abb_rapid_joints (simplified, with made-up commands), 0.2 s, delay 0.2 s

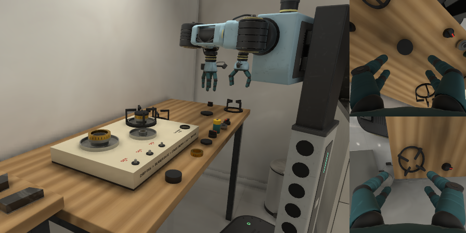R joints 81 82 -84 123 87 -88 27, 387 -326 161, 1 0 -100, 97 25 1, 76, tips 18 -46 131, 19 46 131, -19 45 131, -19 -46 131. L joints 91 -2 -95 74 92 -86 37, 443 -91 157, 0 0 -100, -77 64 0, 80, tips 18 48 131, 19 -48 131, -19 -48 131, -19 48 131. Torso joints 713. Base. Camera -300 988 361, 65 -71 -28, -73 -68 3
T_ROB_R: MoveAbsJ [80.8,82.0,-83.9,123.3,86.9,-87.8,26.7], v10, fine, tool0;
T_ROB_R: g_MoveTo 75.8;
T_ROB_R: Set_thumb [18.3,-46.1,130.8];
T_ROB_R: Set_index [18.6,46.0,130.9];
T_ROB_R: Set_middle [-18.6,45.5,131.0];
T_ROB_R: Set_ring [-18.6,-45.7,131.3];
T_ROB_L: MoveAbsJ [90.6,-2.2,-94.9,74.5,91.8,-85.5,36.5], v10, fine, tool0;
T_ROB_L: g_MoveTo 79.6;
T_ROB_L: Set_thumb [18.3,47.9,130.6];
T_ROB_L: Set_index [18.6,-47.9,130.9];
T_ROB_L: Set_middle [-18.6,-47.9,131.0];
T_ROB_L: Set_ring [-18.6,48.2,131.0];
Set_torso [713.3];
Set_base [0.0,0.0,0.0];

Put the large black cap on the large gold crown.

T_ROB_R: g_MoveTo 75.7;
T_ROB_R: Set_thumb [18.8,-46.2,130.8];
T_ROB_R: Set_middle [-18.6,45.1,131.0];
T_ROB_R: Set_ring [-18.6,-45.4,131.3];
T_ROB_L: MoveAbsJ [83.7,-4.8,-99.0,70.1,86.9,-79.9,35.3], v200, fine, tool0;
T_ROB_L: g_MoveTo 79.8;
T_ROB_L: Set_thumb [18.2,48.2,130.7];
T_ROB_L: Set_index [18.6,-48.2,130.9];
T_ROB_L: Set_middle [-18.6,-47.7,131.0];
T_ROB_L: Set_ring [-18.6,48.7,130.8];
Set_base [0.1,0.1,0.0];
